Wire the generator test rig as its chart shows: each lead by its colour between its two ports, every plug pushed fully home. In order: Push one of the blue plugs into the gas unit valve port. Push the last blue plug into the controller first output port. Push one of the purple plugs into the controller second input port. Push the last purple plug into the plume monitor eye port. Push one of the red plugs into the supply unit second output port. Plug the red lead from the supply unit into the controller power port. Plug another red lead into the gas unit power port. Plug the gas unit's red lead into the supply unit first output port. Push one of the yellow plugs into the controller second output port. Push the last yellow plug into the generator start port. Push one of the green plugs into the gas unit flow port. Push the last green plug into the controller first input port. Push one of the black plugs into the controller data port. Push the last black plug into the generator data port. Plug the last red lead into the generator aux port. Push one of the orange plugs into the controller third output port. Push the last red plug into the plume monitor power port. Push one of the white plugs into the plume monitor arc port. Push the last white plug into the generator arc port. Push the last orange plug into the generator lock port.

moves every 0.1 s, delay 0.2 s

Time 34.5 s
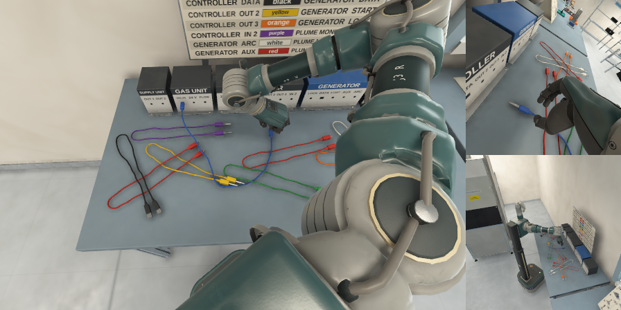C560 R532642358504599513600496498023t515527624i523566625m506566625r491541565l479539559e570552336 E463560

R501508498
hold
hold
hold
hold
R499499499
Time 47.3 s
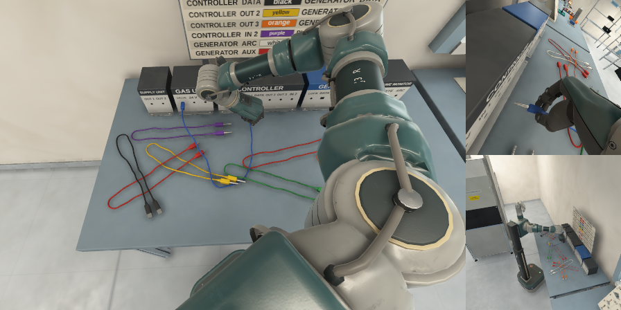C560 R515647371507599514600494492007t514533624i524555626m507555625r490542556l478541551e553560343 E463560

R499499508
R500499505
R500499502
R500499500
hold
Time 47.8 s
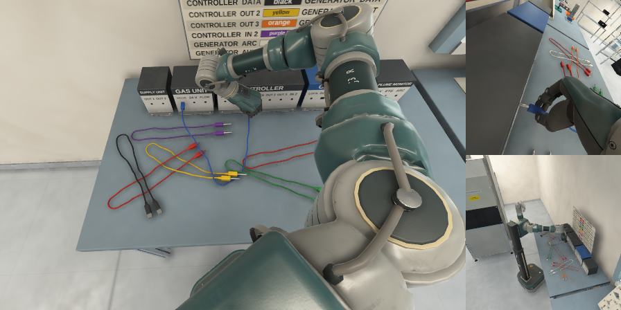C560 R515647378506599514599495488007t514533624i524555626m507554625r490542556l478541551e550561343 E463560

hold
hold
R499499503t503521493i497488496m498491496
R499499508t503522492i497488495
R499499510i497487495m499490495
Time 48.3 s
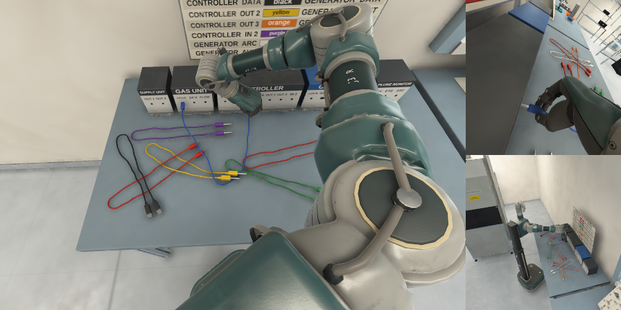C560 R515647378506599514599495488007t514533624i524555626m507555625r490542556l478541551e550561343 E463560

R499499511
R499499512
R498499512
R498499514
R498499515
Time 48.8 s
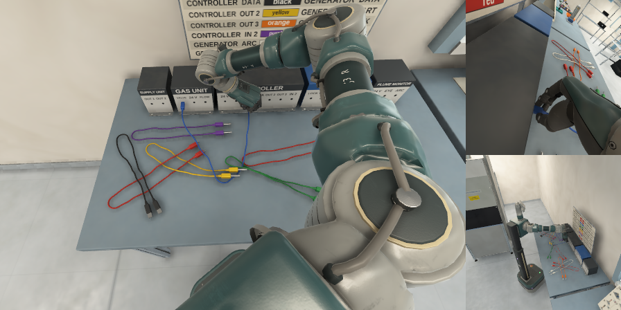C560 R515647384507599513599495488006t512533624i524555626m506555625r490542556l478541551e547561344 E463560

R498499510
hold
R499499501
R499499496
R499499496
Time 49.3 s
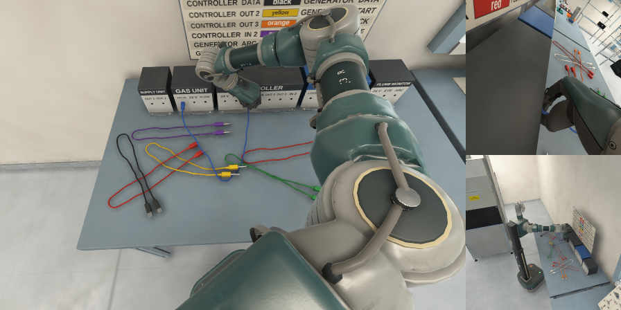C560 R515647387507599513599495488006t512534624i524555626m506555625r490542556l478541551e545562345 E463560

hold
R499499497
hold
hold
Rt503515495i498493497m499495497r500500502l500500501
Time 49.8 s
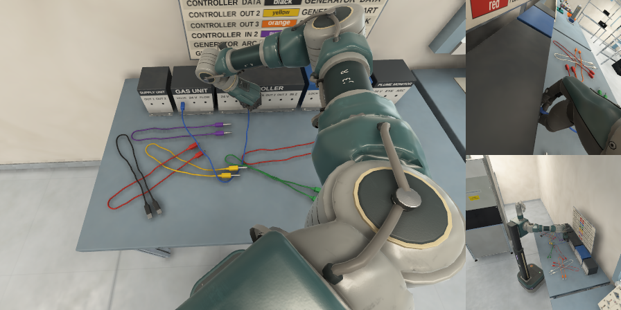C560 R515647385506599514599495488007t513533624i525555626m507555625r490542556l478541551e547561343 E463560

R499497497t502504499i500505500m500504499r500498506l501497503
R499494495t502496500i500511500m500510500l501498507
R500489492t501494500i500511499m500510500r500498508
R499481487500503500500t501493501i499507499l500500504
R496475484500506500500t500496500i499502499r500500503l500500502
R489479485500513500500t500499500
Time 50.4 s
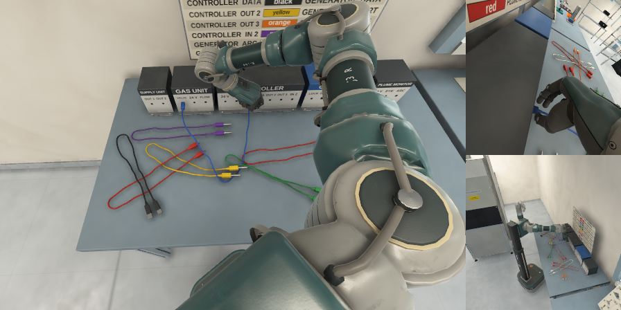C560 R515644382506599514599495488020t515530624i525566626m507565625r490540564l479539558e549560343 E463560

R483487488499520499500i500499500l500500501e480499504
R475494491499528500500e466497506
R471497492499533500500e464501504
R470499492499535500500e463501502
R471500492500535501500e468506501
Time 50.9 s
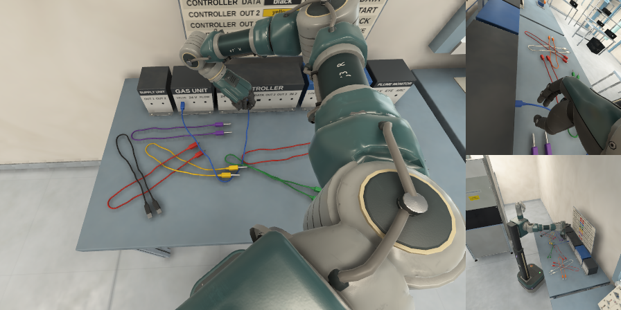C560 R506636376511599511588495453024t515527624i524566625m507566625r490540566l479539559e542557345 E463560

R470499493500535501500e472510499
R471500493499535501500
R472504493500534501500
R475511493500531501500
R480520494500523501500
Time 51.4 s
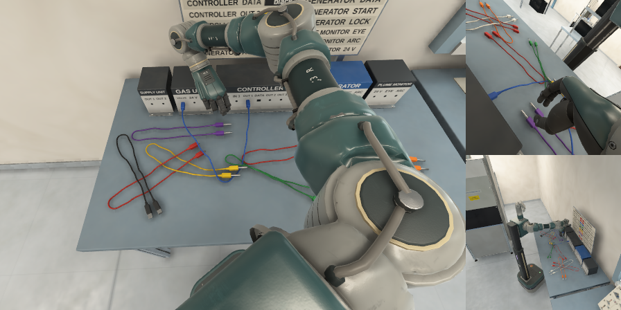C560 R490637373515599500541494409023t515527624i524566625m507566625r490540566l478539559e526561345 E463560

R487527496500516501500
R493524497500509501500
R498516498
R500507498
hold
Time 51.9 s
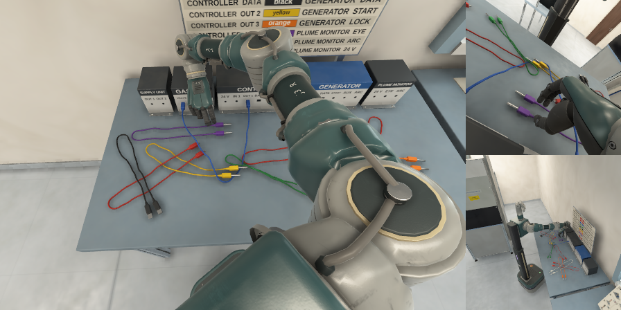C560 R482648371513599495509494401023t515527624i524566625m507566625r490540566l478539559e519570342 E463560

hold
hold
R503500498504500500500
R506500498507500500500
R508503498508500501500
R508508498508500502500
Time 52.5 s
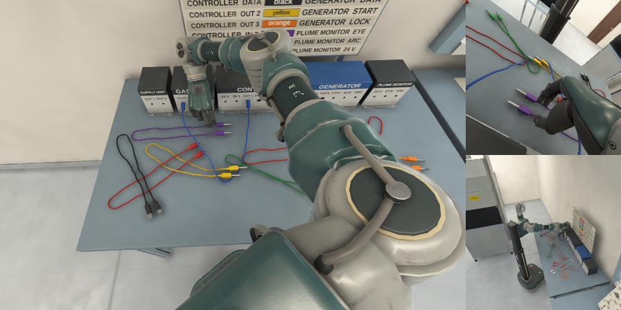C560 R482649371513599497509496401023t515527624i524566625m507566625r490540566l478539559e520571342 E463560

R505514498506500501500
R502516498
R500513498
R500508499
R500504498
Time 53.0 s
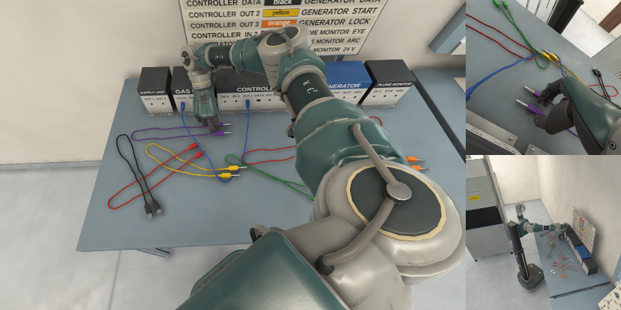C560 R485655371512599508509507401023t515527624i524566625m507566625r490540566l478539559e527570343 E463560

R500502498
hold
hold
Rm500500501
Rt500503500i500497500m500498501
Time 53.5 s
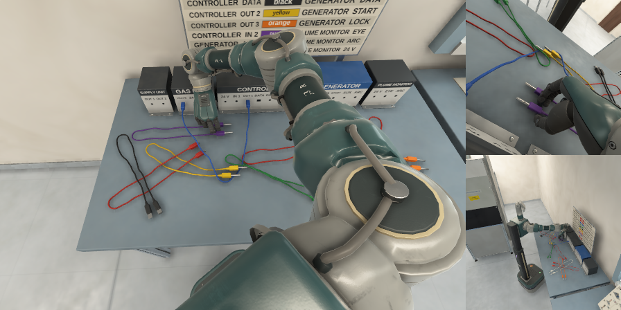C560 R485657371512599508509507401023t515527624i524566625m507566625r490540566l478539559e526572343 E463560

R500502499t500505500i500495500m500496500
R500504499i500495500m500495500
Rt500504500i500495500m500495500
Rt500504500i500495500m500497501
R501502499t500504500i500495500m500497501
Rt500499500i499500500m500497501
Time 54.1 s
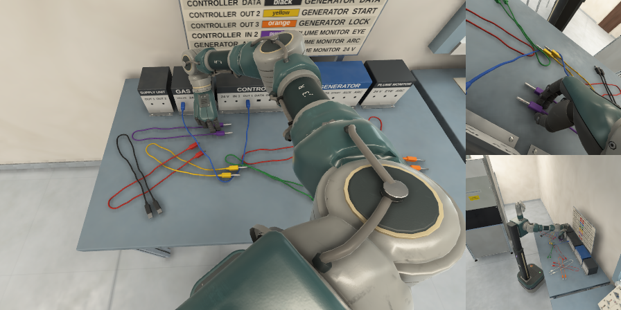C560 R485658371511599508509507401013t515532624i524560625m506559624r490540566l478539559e525572343 E463560

Ri500501500m500497501
Rt500506499i499496499m500501501
Rt501514496i499493498m500500499r500500499l500500499
Rt502520494i499490497m499497498r500500497l501500497
R501500499t502520493i498490496m499495497
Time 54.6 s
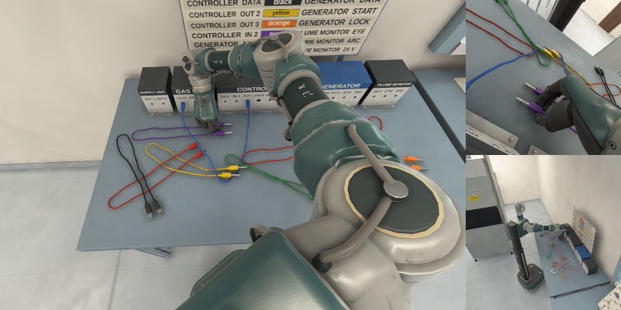C560 R485658371511599508509507401010t515531625i524559626m506555624r490540566l478539559e526572343 E463560

R501497499r500500497
R501489496r500500497l501500498
R501479492l501500498
R503464488500498500500r500500497l500500498
R508454485500495500500r500500497l500500498
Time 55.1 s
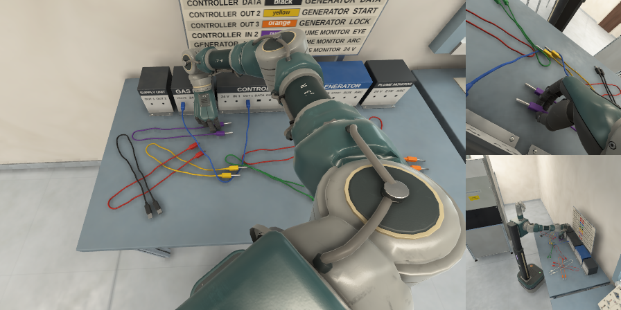C560 R485656371512599508509507401007t514535624i523558626m506556624r490540562l479539556e527571343 E463560

R519459487499489500500
R531472490498482499500r499501498l500501498e526481500
R542486495497475499500e527487498
R550495498497469498500e529492496
R554500499497466498500r500501499l500501499e531492494
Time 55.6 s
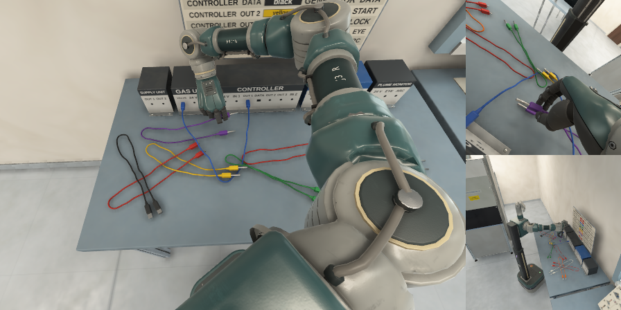C560 R493638365510599509525507403007t514535624i523558626m506556624r491540558l479540553e542559345 E463560

R555500498498466498500
R556499498498466497500
R556500499498466496500r500501499l500501499
R555500499499466497500
R554500499499466497500
